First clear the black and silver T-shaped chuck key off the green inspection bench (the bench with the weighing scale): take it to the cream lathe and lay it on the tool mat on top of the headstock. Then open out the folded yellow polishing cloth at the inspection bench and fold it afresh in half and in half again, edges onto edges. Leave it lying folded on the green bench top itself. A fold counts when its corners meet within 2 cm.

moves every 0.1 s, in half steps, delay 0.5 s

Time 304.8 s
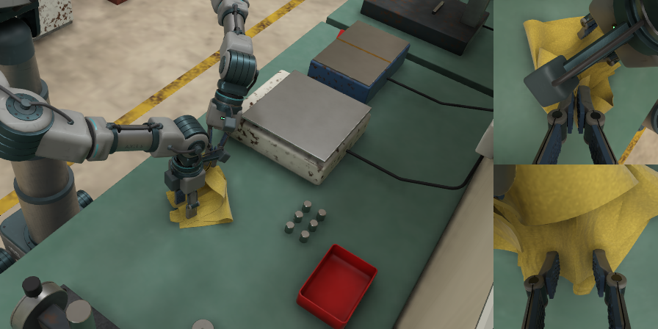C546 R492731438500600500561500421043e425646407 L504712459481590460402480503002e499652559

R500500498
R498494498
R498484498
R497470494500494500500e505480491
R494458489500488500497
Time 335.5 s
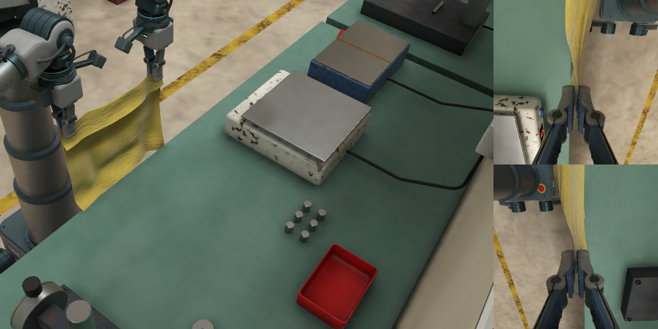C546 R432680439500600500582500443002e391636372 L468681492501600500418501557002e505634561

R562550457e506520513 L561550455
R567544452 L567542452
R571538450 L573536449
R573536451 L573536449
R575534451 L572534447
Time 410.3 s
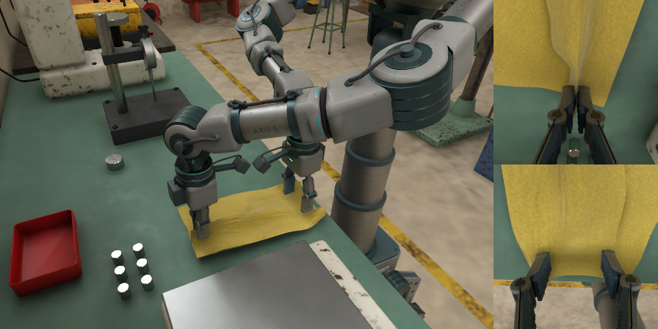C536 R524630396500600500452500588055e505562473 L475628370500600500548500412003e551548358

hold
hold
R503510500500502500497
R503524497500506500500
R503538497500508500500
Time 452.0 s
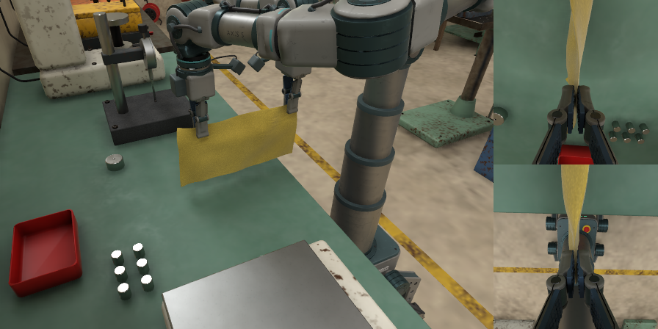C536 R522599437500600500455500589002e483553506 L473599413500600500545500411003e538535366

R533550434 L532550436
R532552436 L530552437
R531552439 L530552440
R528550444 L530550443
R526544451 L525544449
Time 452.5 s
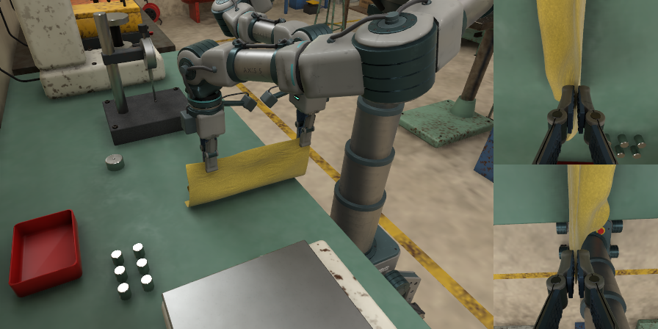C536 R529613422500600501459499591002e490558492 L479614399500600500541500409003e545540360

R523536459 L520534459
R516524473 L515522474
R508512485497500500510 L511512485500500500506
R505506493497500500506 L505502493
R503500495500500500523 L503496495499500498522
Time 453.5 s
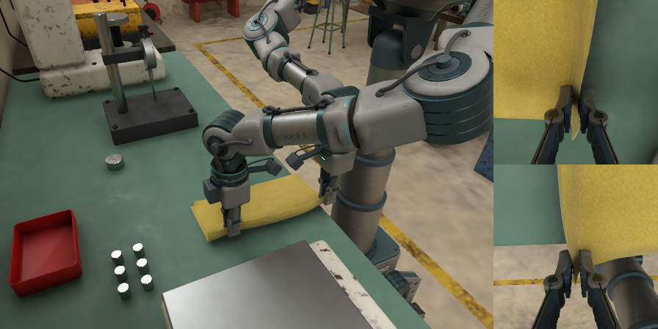C536 R540633398500600500459500591008e510567471 L489633375500600500541500409015e559548350

R498452507 L495452507
R487452522499500498503 L483450520
R478456535499502498504 L472456532502500499504
R470464545 L462462538
R470470545 L462468538
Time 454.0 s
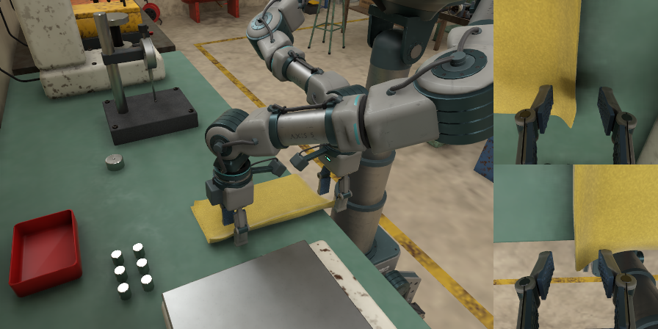C536 R542628395499600500458500591049e511565468 L491629372500600500541500409049e562545347

R478478535 L472476532
R487484522 L481484521
R496490511 L494490511
R501496504 L500494503
hold
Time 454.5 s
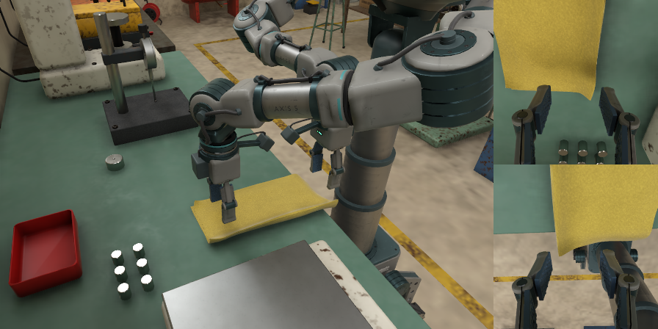C536 R536618403500600499459501591053e502562476 L483619379500600501541501409053e555541351

hold
R494492511501494502500 L510494502498496501500
R483486523501486502500 L518490503500490503500
R470476539500478500500 L531484502500484506500
R459470551500472500497 L541480502500480506503
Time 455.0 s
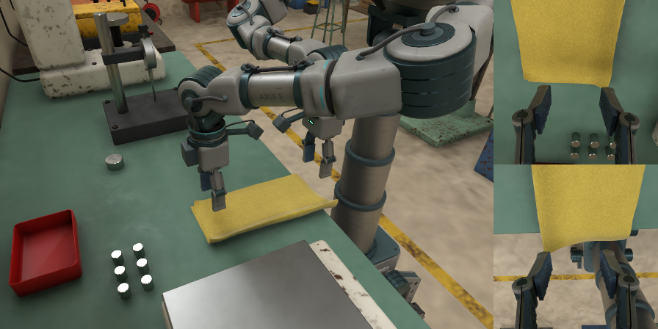C536 R534616406500600499459501591053e500562478 L480617381500600501541501409053e553541352

R452466557500466500500 L547476499501476507500
R449464560500464500500e453464556 L550474499501472507500e545486466
R447462561502464499500 L552474500501472507500
R447462561503464500497 L552474500501474507500
R447462561501462502500 L551476498500474506500
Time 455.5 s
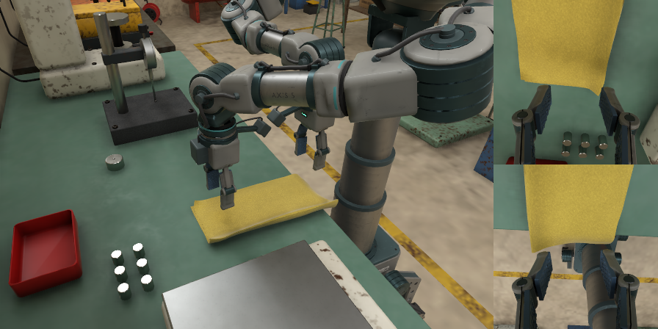C536 R528612413500600500446500584050e494559485 L486614381496600500551502414056e559540347

R449464560500462500500 L550476499500472506500
R452466555502464499500 L549480505501472510500
R455470546503466500500 L549486511502474511500
R462478530501468502500 L547498520503476516500
R469484513500470500500 L543506529504474520500
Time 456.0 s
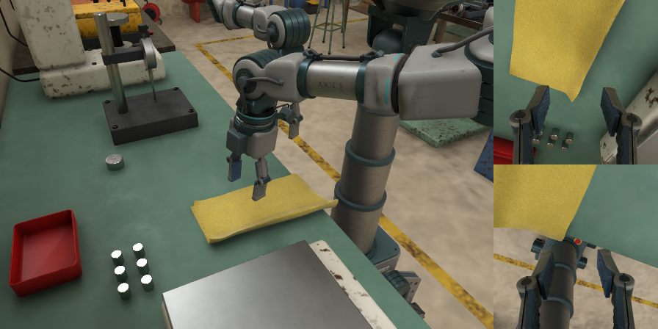C536 R514602428499600500421500561047e483550502 L500608380489599499571507429056e572537339

R474488504500472500500 L543512537507474523500
R476488500501474502500 L541514541507474523500
R476490500501474502500 L541514541505474524500
R476490500500472500500 L542514543507476526500
R477490501500472500500 L541514541507476526500
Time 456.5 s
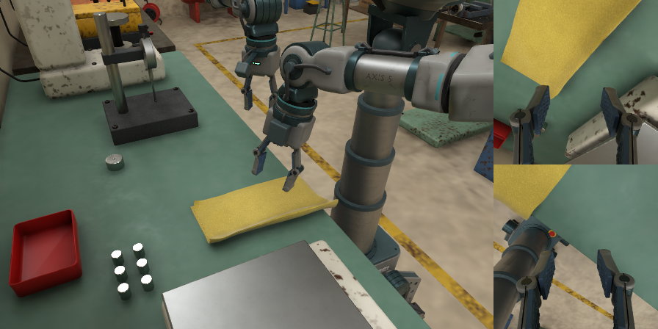C536 R503596438500600500406500533047e479543514 L512607384476597496584519449056e585538334

R477490501500474500500 L539514543507474526500
R476490500500474500500 L539514543505474524500e516546515
R476490500500474500503 L541516541505474524500e514550519
R477490498498474501500 L535518538505476527500
R479492500498476501509 L532522534505480530500
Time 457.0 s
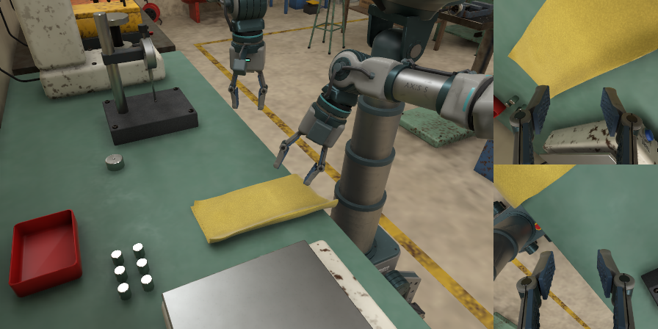C536 R496594437500600501400500508047e478540515 L523611394455589494586542471056e594547335

R479494500500480500500 L528526529505486533500
R480496499500486500509 L522532523503490534500
R480496496500488500500 L520536523503492537500
R480496496500488500511 L518536521503494537500
R480498499500486500500 L520536520503494537500
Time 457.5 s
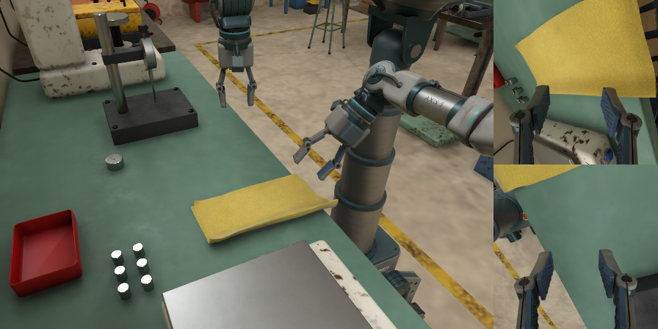C536 R490592437500600500401500486052e477537515 L532616403439578487579561492056e599558339

R480498499498486501511 L520536520503494537500
R480498499498488501500 L518536521503494537500e510540536
R480498499500488500510 L518536521502494536500e504542539
R482498497500488500500 L518536518503496534500e504542541
R482496497500490500505e499490493 L518532518503496531500e504540541
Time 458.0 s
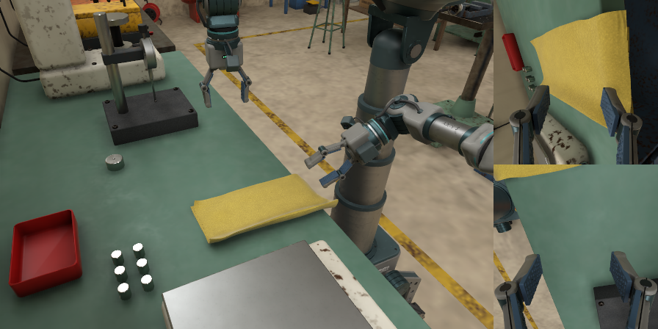C536 R484592435500600501404501472076e477536514 L538626409418555483556583501056e608571346

R486496499498492501500 L515522514502496524500e499530535
R493496501498494501500 L509514511500496516500
R497498503 L505506506
L501500504500500503500
hold
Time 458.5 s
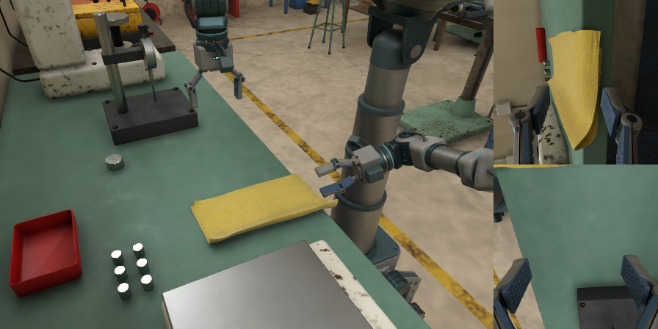C536 R478592434500600501408501461096e477535513 L544637415405524480523597506056e612584359

hold
hold
hold
hold
R501498504
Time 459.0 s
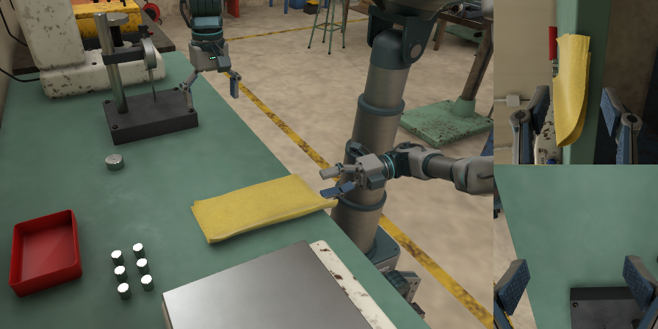C536 R477592434500600500409500458096e476534513 L545639416404516479515599507056e612587362

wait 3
L497500500498500501500
L490504498498500504500
L481508493497500508500
L474508491497500508500
L471504491497500505500
L474500491
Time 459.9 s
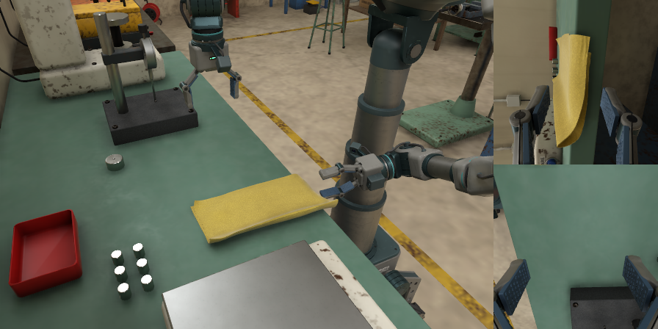C536 R477592434500600500409500458096e476534513 L545639416404516479515599507056e612587362

R503496503 L479498491
L488496495500500500487
L497494500
L504492502500500500474
L504488502
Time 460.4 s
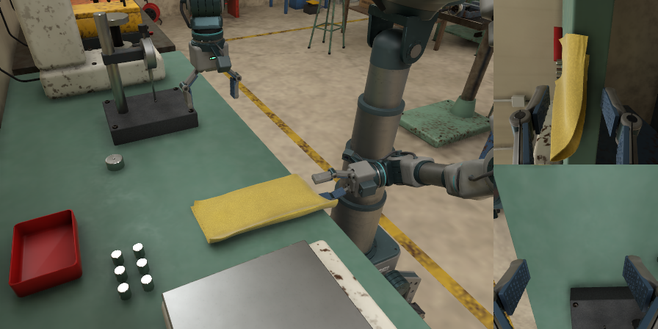C536 R477592434500600500409500458096e476534513 L538642413403510478510599504056e609588364

L501486502498500501483
L501488502
L500488503498500501479
L500490503
L500490503
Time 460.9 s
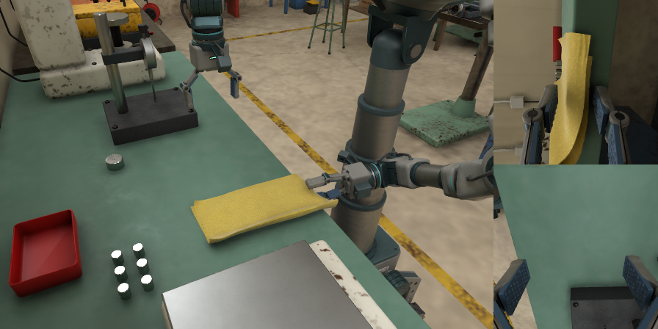C536 R477592434500600500409500458096e476534514 L537641412403511479511599505029e609587363

hold
hold
hold
hold
L498490501502500496500
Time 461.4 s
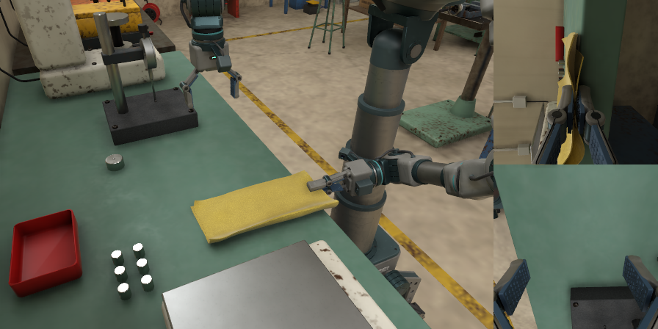C536 R477592434500600500409500458096e476534514 L537639412403511478510599504003e609587362

L497480500506500489500
L492466497510500481500
L486456496513500475500e496464461
L482448494515500471500e492460457
L478446493515502469500e490458458
L474446491515502469500e486458459
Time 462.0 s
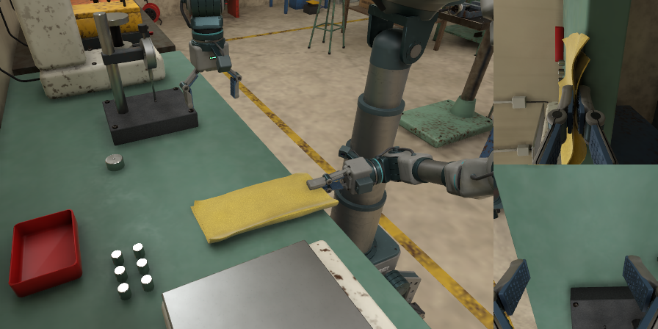C536 R477592434500600500409500458096e476534514 L537637412404515478514599506003e610585360

L471446488515500469500e477456464
L470450486514500467500
L467454489515502466500
L463460487515502466500
L459464483515500466500
